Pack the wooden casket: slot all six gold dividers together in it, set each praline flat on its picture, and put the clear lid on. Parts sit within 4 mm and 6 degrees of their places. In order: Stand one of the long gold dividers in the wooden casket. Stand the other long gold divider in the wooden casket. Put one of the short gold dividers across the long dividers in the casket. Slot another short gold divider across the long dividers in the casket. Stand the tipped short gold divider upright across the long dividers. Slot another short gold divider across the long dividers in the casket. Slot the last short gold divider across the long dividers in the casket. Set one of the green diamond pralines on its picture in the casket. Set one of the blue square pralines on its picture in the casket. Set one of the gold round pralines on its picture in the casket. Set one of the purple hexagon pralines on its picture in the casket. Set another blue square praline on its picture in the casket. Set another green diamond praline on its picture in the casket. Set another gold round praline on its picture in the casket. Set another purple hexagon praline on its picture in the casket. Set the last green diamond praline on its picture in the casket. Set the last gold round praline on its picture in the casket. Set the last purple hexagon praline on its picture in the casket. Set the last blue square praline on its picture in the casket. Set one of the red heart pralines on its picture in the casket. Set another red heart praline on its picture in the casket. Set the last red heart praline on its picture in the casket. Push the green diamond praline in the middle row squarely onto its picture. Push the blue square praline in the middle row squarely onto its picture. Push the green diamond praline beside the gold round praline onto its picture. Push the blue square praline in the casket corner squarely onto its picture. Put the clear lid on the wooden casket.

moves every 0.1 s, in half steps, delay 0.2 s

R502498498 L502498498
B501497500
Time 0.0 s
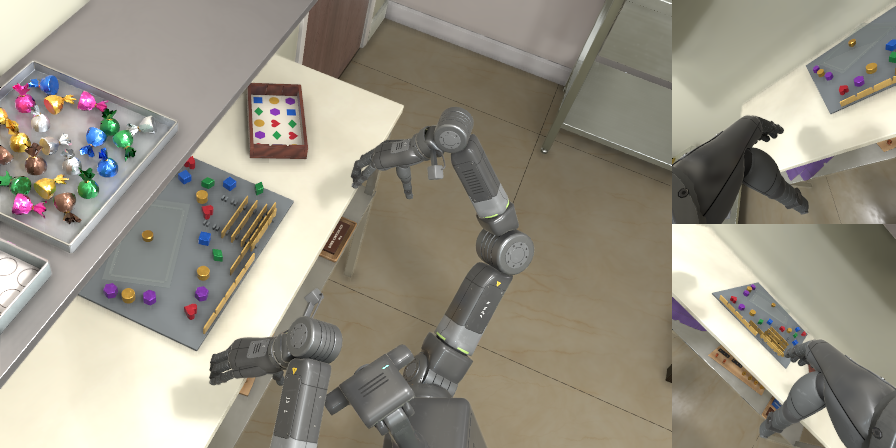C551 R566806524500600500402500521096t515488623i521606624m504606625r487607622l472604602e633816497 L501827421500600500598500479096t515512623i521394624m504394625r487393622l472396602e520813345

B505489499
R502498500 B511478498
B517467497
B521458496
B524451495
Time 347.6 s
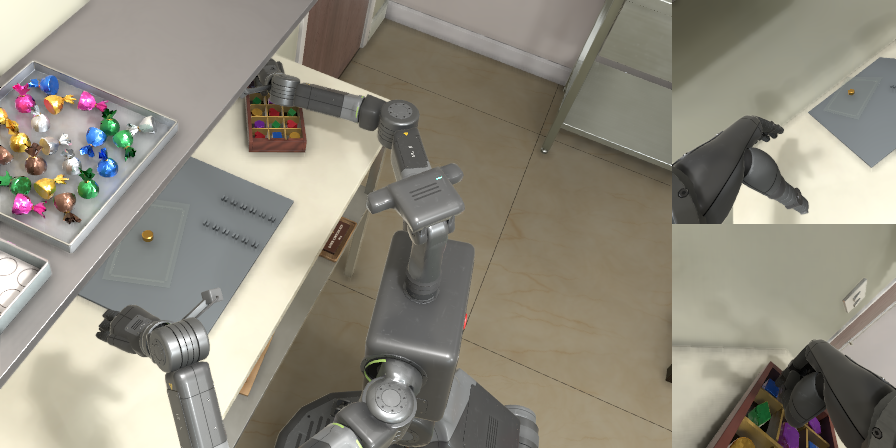C551 R495862661489593534472464589000t521544580i517548624m506544575r490540566l478539560e579820589 L453808425499598518582511444096t515512623i521394624m504394625r487393622l472396602e500812347

R499476512458498486500
R501484506471498491500
hold
hold
R506496499
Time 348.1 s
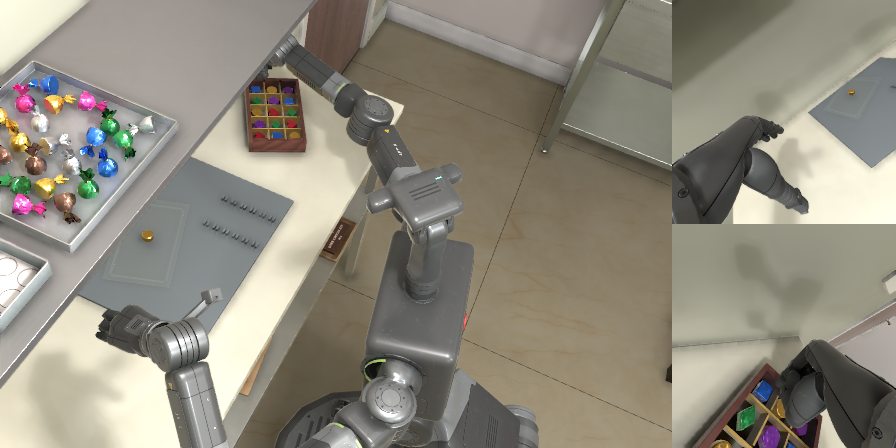C551 R495857663499600500469499595000t521544580i517548624m506544575r490540566l478539560e559815584 L453808425499598518582511444096t515512623i521394624m504394625r487393622l472396602e500812347

hold
hold
hold
hold
hold
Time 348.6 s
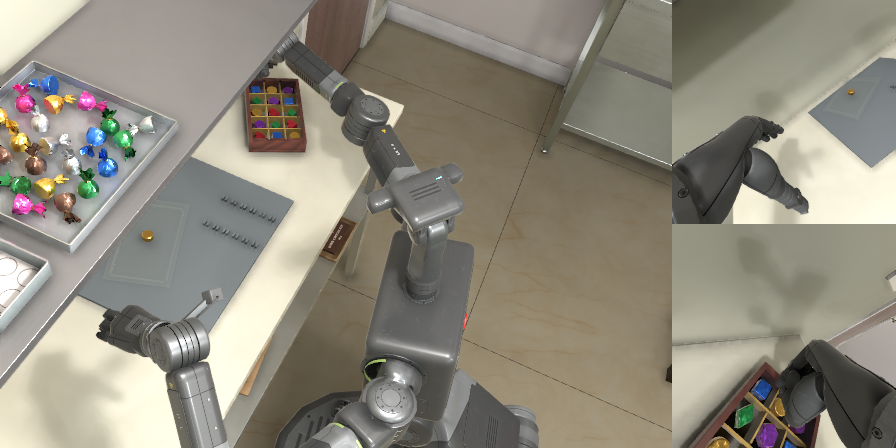C551 R496857663500600501469499595000t521544580i517548624m506544575r490540566l478539560e560815584 L453808425499598518582511444096t515512623i521394624m504394625r487393622l472396602e500812347

R505494486500512500500
R506492473500526500500
R510494453500548500500
R511496441498562500500
R509498445498556498500
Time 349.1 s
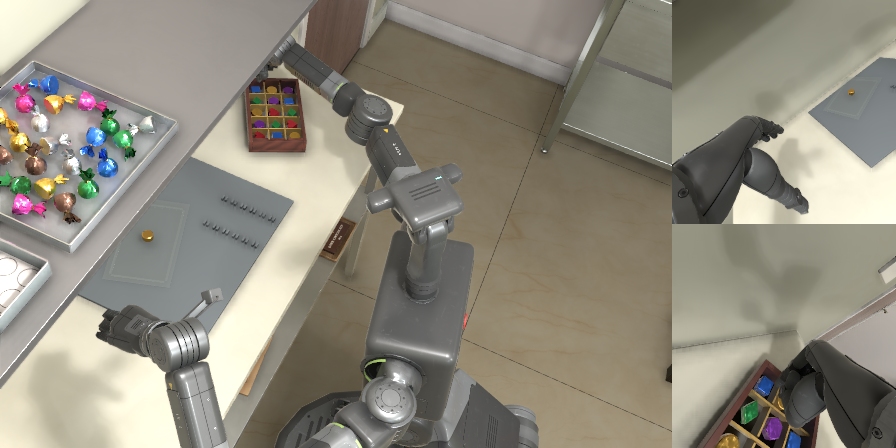C551 R496857659500600501485499599000t521544580i517548624m506544575r490540566l478539560e563815586 L453808425499598518582511444096t515512623i521394624m504394625r487393622l472396602e500812347

R506500461498540498500e489494493
R504500478500522498500
hold
hold
hold
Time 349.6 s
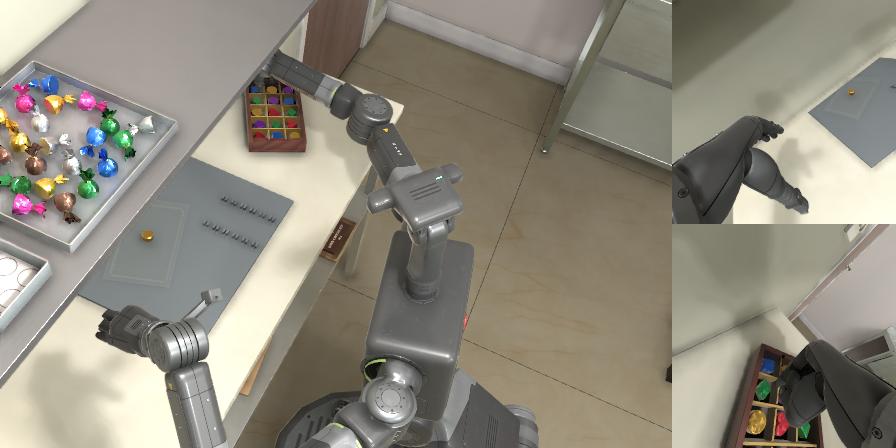C551 R498857651500600500516500599000t521544580i517548624m506544575r490540566l478539560e562815585 L453808425499598518582511444096t515512623i521394624m504394625r487393622l472396602e500812347

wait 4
R503500494
R505504489
R508510481
R508512477498500502500
R508512479
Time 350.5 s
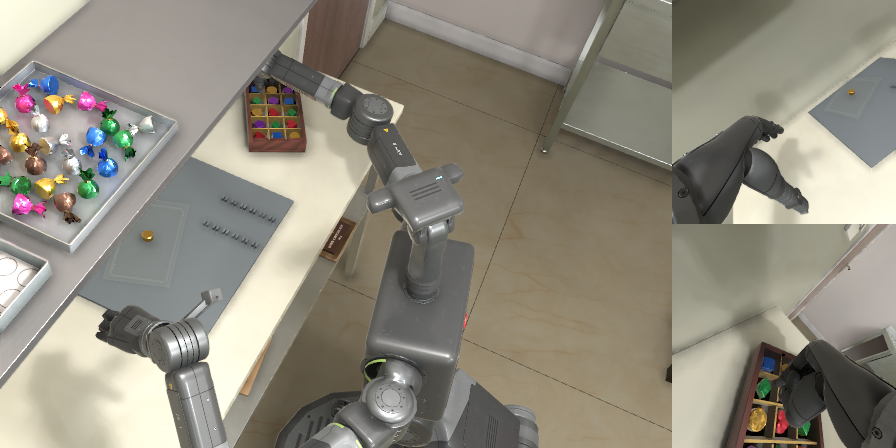C551 R498858650500600500515500599000t521544580i517548624m506544575r490540566l478539560e564815586 L453808425499598518582511444096t515512623i521394624m504394625r487393622l472396602e500812347

R507508485
R503512492
R502516496
R502516498
R502510498
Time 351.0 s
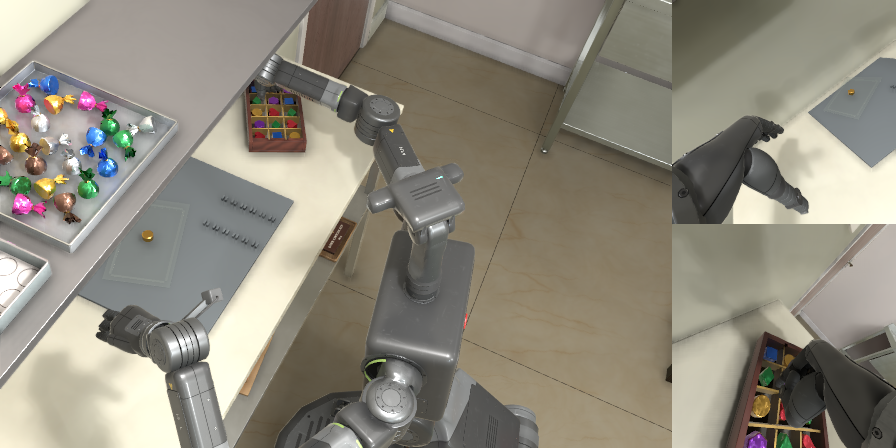C551 R499862646500600499515501599000t521544580i517548624m506544575r490540566l478539560e567817587 L453808425499598518582511444096t515512623i521394624m504394625r487393622l472396602e500812347

hold
R500498498
R498496498
hold
R498496498
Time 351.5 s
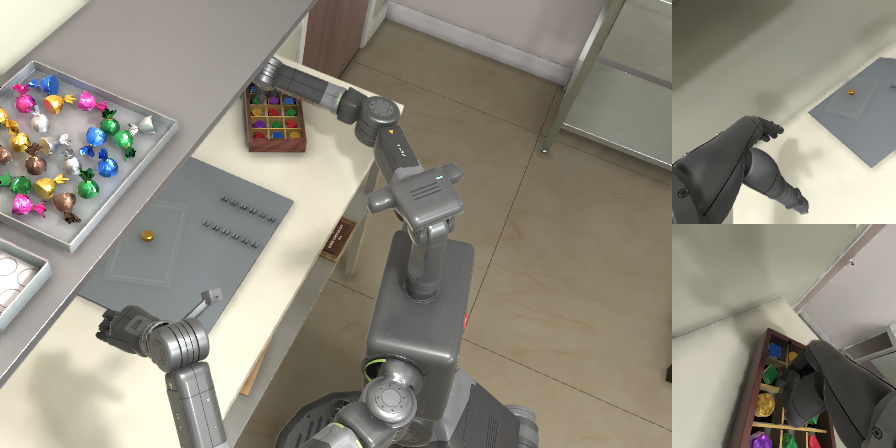C551 R499864646500600499515501599000t521544580i517548624m506544575r490540566l478539560e567818587 L453808425499598518582511444096t515512623i521394624m504394625r487393622l472396602e500812347

hold
hold
hold
hold
R504492498
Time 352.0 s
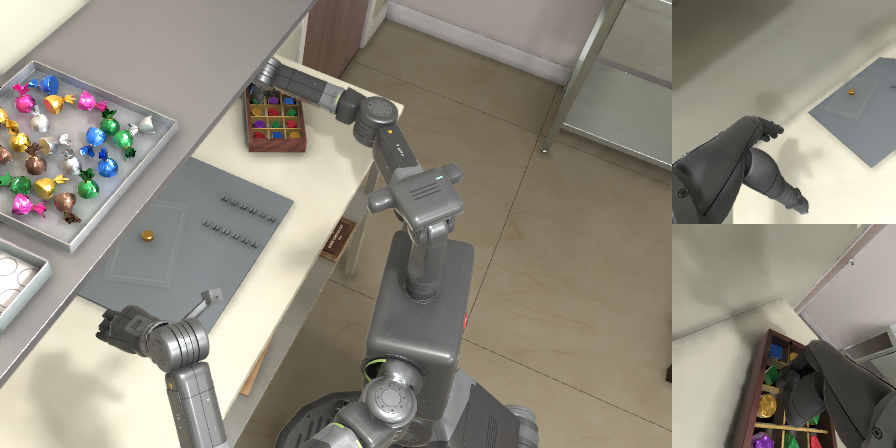C551 R498864646500600499515501599000t521544580i517548624m506544575r490540566l478539560e567818587 L453808425499598518582511444096t515512623i521394624m504394625r487393622l472396602e500812347

R504484498
R504476498
R502478502
R501482508
R497484514
R496480518
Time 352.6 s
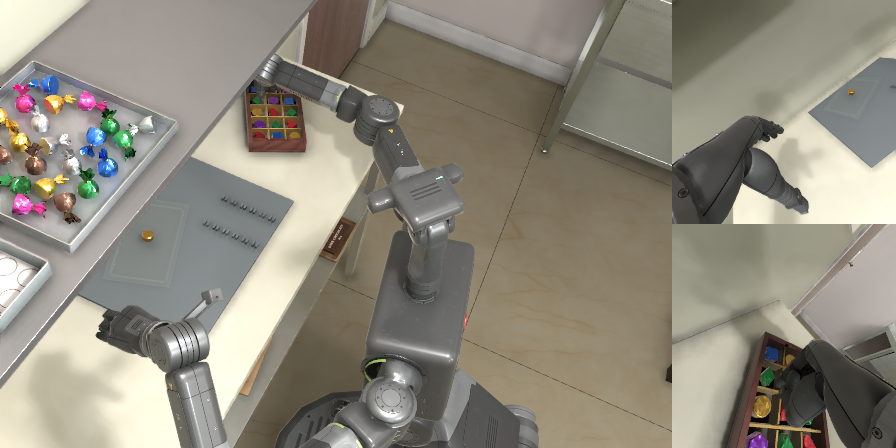C551 R499860647500600499515501599000t521544580i517548624m506544575r490540566l478539560e566817587 L453808425499598518582511444096t515512623i521394624m504394625r487393622l472396602e500812347

R496480516
R499484512
hold
hold
hold
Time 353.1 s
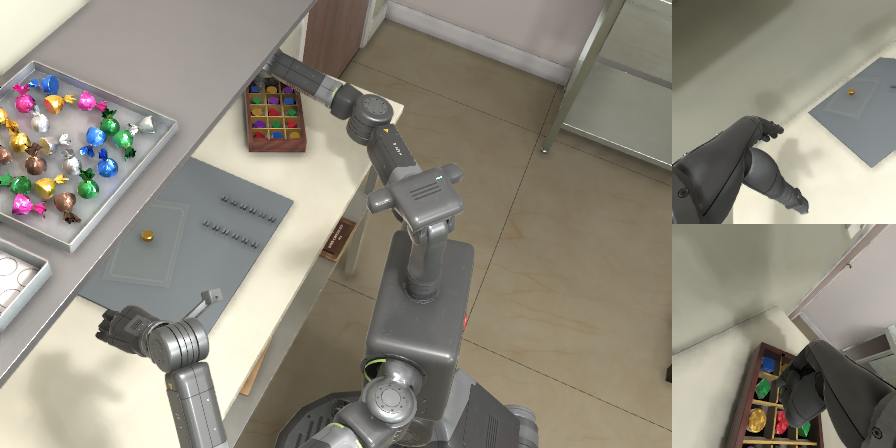C551 R498857651500600499515501599000t521544580i517548624m506544575r490540566l478539560e563815585 L453808425499598518582511444096t515512623i521394624m504394625r487393622l472396602e500812347

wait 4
R500496498502500500500
R500494498
hold
R502494498
hold
hold
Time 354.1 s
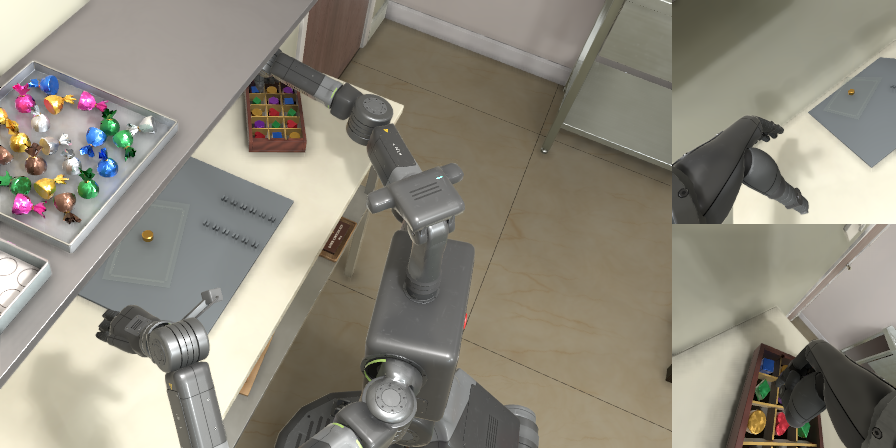C551 R498857651500600500515500599000t521544580i517548624m506544575r490540566l478539560e563815585 L453808425499598518582511444096t515512623i521394624m504394625r487393622l472396602e500812347

hold
R502496498t500501502i499503501
Rt500500515i498517504
Rt497483537i497538504
Rt495455541i498548499l501500500
Rt495448528i500536497
Rt497460509i500526495
Rt499480498
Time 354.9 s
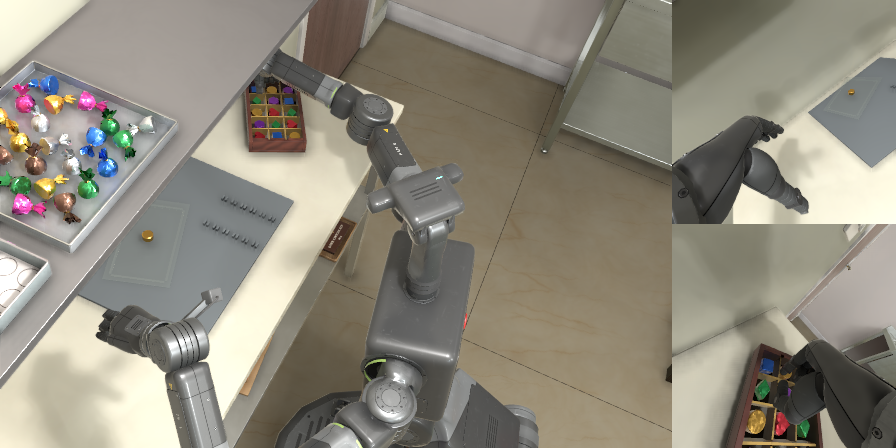C551 R498857651500600500515500599031t517519622i515587628m506544575r490540566l478539560e563815585 L453808425499598518582511444096t515512623i521394624m504394625r487393622l472396602e500812347

Rt500492498i500510497
hold
hold
hold
hold
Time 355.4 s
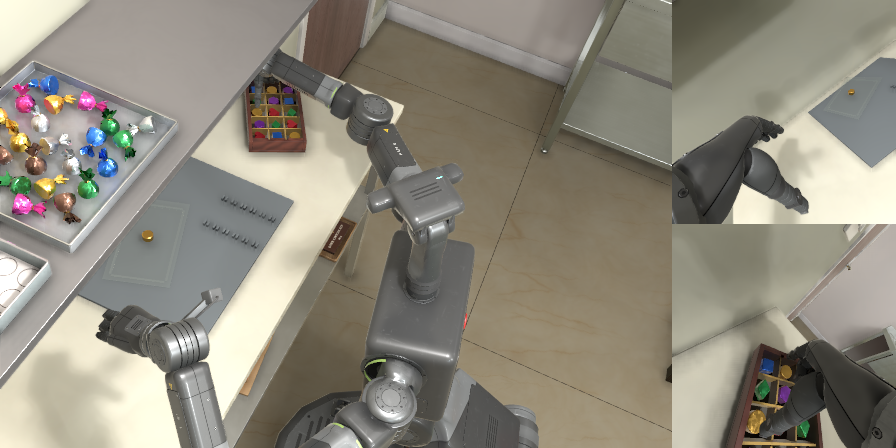C551 R498857651500600500515500599072t515488623i515605624m506544575r490540566l478539560e563815585 L453808425499598518582511444096t515512623i521394624m504394625r487393622l472396602e500812347

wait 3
R497488486502498500500t500505501i500499500
R489478471502494500500t500512501i500493501
R475470444500490500500t500516501i500488501
R462470419500486500500t500514501i500490500e510488501
R450478392500480500500t500513500
R446490378500476500500t500513500i500493499
R442496371500476500500t500512500i500489500
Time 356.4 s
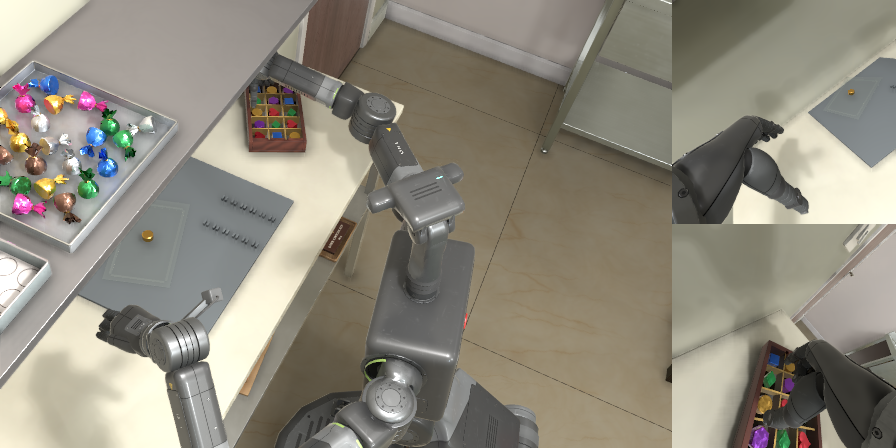C551 R491852636500600501506499600046t515506625i515590626m506544575r490540566l478539560e565813586 L453808425499598518582511444096t515512623i521394624m504394625r487393622l472396602e500812347

R442498371500476500500t500511500i500488500e477498492
R439498369500474500500t500509500i500488500
R440498371500474500500t500499500i500496500
R440498371500476500500t500502499i500495499m500500498r500500499l501500499
R440498371498476498500t500499500i500498500m500500499r500500501l501500500e445498473
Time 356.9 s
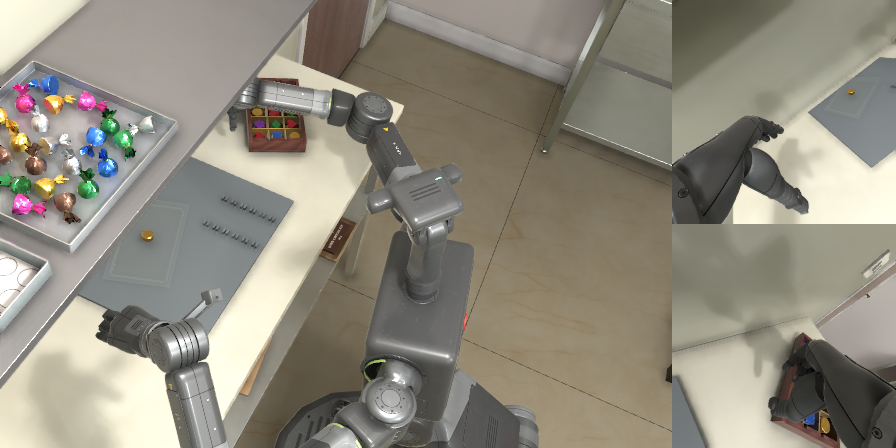C551 R477852608499600502486498599024t515521624i515576625m506544575r490540566l478539560e559814584 L453808425499598518582511444096t515512623i521394624m504394625r487393622l472396602e500812347

R442498373498476500500t500503500i500495500e441494469
R442498371500476500500t500499500i500500501m500500501r500500501e438494464
R442500371500476500500t500505499i500495499m500500499r500501498l500500499e434498458
R440498373500474500500t500501500i500498500m500500501r500501500l500500499e431498452
R442498375500474500500t500502500i500496499e431498446
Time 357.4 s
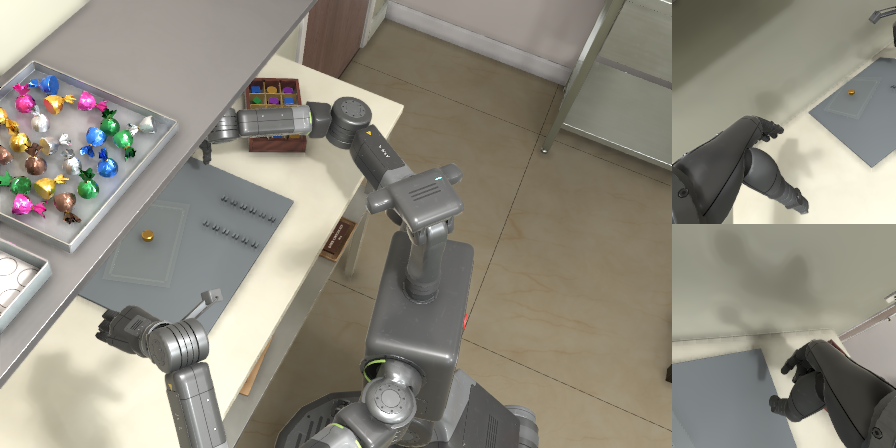C551 R462852576500600502467498594023t515520624i515573626m506544574r490540566l479539560e544813576 L453808425499598518582511444096t515512623i521394624m504394625r487393622l472396602e500812347

R440498371500474500500t500504500i501495500m500500498r500500498l500500498e430498438
R442500371500476502500t499500500i500499500m499500500r500499500l500500501e429498432
R442506375500476502500t500504499i500496499m500500499r500500499l500500499e435502430
R447518386500478502500t499499500i499503500m500500502r500500502l500500501e443508431
R457528406500482500500r500500501
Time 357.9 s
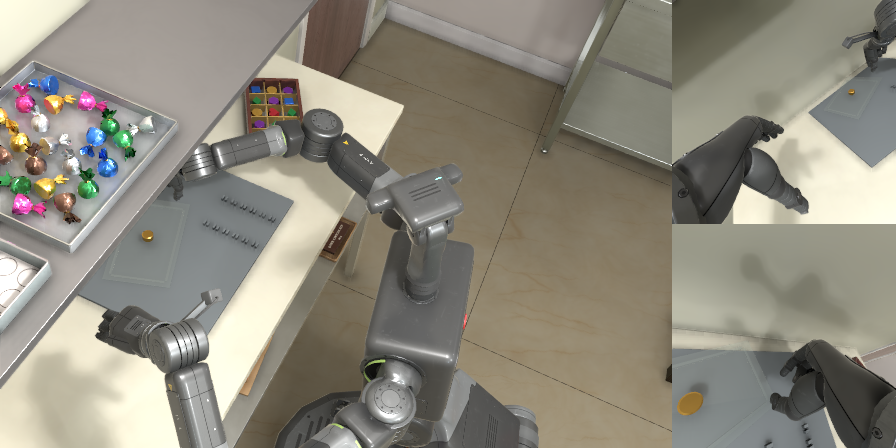C551 R447853545499600502447498585016t515524624i516568625m506543573r490540565l478539559e528813561 L453808424499598518582511444096t515512623i521394624m504394625r487393622l472396602e500812347

R469532431500486500500t500498501
R482524458
R492512483498496502500
hold
hold
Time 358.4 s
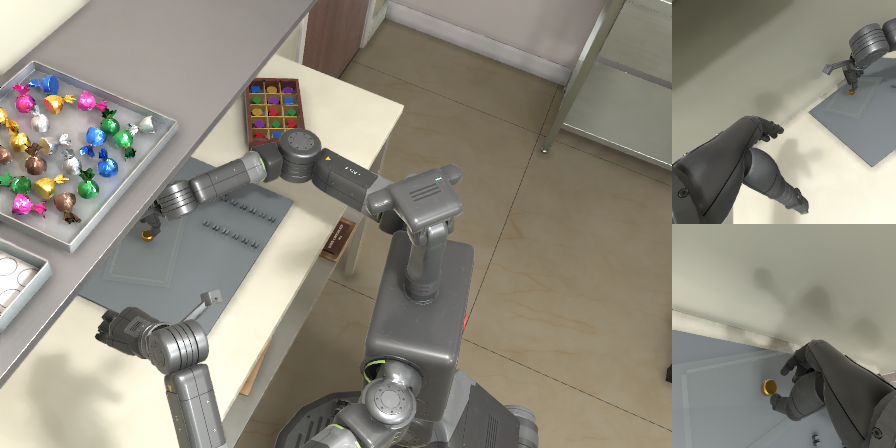C551 R438859526499600503438497578019t515523624i515570625m506544574r490540566l478539559e520816550 L453808424499598518582511444096t515512623i521394624m504394625r487393622l472396602e500812347

hold
hold
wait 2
R502498504
hold
hold
